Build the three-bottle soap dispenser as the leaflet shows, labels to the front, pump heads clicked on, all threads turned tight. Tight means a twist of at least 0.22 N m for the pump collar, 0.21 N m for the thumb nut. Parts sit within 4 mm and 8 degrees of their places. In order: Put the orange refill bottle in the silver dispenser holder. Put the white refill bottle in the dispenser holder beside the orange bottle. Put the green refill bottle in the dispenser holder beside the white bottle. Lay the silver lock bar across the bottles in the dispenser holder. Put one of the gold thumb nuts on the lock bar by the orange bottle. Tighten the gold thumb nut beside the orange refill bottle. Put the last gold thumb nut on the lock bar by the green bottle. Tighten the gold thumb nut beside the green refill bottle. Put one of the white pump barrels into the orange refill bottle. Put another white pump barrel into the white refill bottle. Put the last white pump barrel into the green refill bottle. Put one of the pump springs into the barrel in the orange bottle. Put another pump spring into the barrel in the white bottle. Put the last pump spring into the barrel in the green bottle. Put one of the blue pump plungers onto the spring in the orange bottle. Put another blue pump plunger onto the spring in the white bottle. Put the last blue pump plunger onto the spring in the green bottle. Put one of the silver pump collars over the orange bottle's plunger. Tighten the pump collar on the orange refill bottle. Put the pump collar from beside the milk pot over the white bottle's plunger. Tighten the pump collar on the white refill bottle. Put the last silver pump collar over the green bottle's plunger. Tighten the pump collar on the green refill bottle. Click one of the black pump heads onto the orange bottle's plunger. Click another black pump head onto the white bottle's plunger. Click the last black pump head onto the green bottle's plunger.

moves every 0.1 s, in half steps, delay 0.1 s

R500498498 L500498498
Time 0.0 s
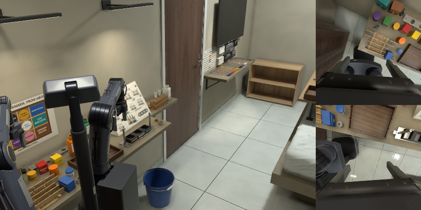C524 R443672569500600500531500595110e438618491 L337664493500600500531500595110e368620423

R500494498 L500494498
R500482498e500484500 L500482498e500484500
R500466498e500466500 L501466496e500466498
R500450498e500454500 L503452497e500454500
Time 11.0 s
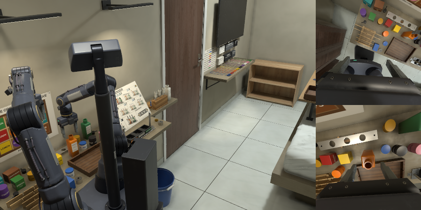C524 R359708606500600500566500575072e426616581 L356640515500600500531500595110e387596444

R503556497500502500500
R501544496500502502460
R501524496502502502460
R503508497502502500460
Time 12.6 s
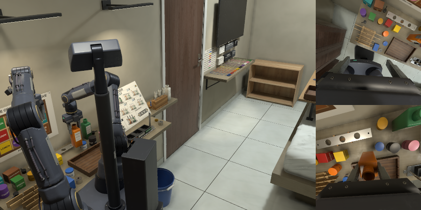C524 R369702610499600500567501574049e434612578 L356640515500600500531500595110e387596444

R611452545500496498500
R613452547500496500500
R613450547500496500500
R611452545500496498500
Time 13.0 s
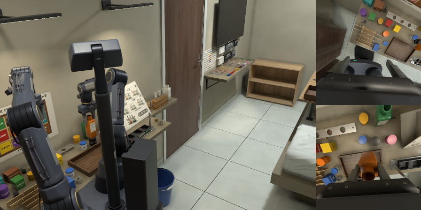C524 R391692620499600500565501576049e445605569 L356640515500600500531500595110e387596444

R611452547500496498500
R611452547500494500500
R611452547
R611452545500496500500
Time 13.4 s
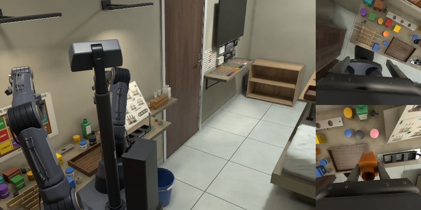C524 R413683630499600500563501578049e449602563 L356640515500600500531500595110e387596444

R613450547500496498500
R611456545500496498500
R594486537500496498500
R577518531
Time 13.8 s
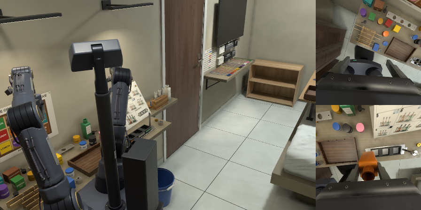C524 R435673640500600500560501580049e451602564 L356640515500600500531500595110e387596444

R545554518500498500500
R519578506e514516521
R501588496e512516519
R501590496
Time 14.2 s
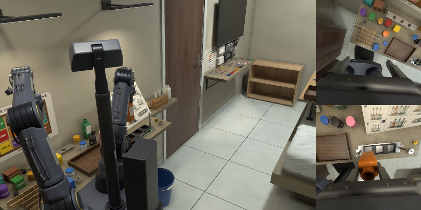C524 R446683645500600499559501581049e453606569 L356640515500600500531500595110e387596444

R501588496502500500500
R500586498
R500570498
R500548498
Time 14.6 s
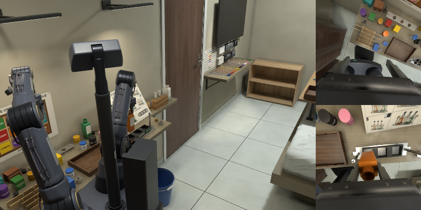C524 R446701644500600500559500581049e455609574 L356640515500600500531500595110e387596444

R501526496
hold
hold
hold
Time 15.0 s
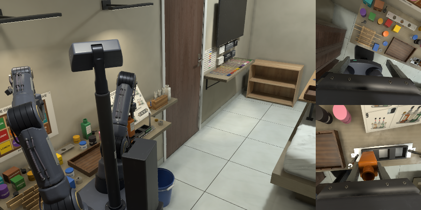C524 R446708644500600500559500581049e455611576 L356640515500600500531500595110e387596444

R503498497
R503502497
R503506495
R501510496
R501510496
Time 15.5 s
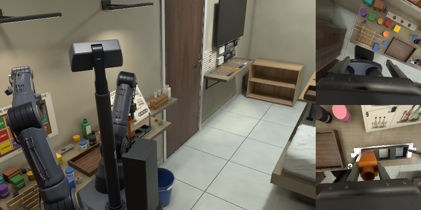C524 R446709644500600500559500581049e455612576 L356640515500600500531500595110e387596444

R500510498
R500510498
R500510498
R503510497
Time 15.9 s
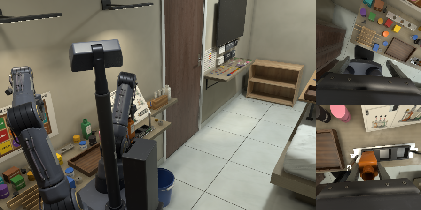C524 R446712644500600500559500581049e455612577 L356640515500600500531500595110e387596444

R503510497
R502510498
R500508498
R500508498
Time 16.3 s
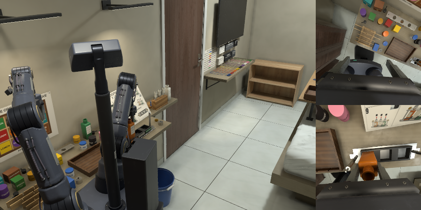C524 R446715644500600500559500581049e455613578 L356640515500600500531500595110e387596444

R501510496
R501510496
R501510496
R500510498
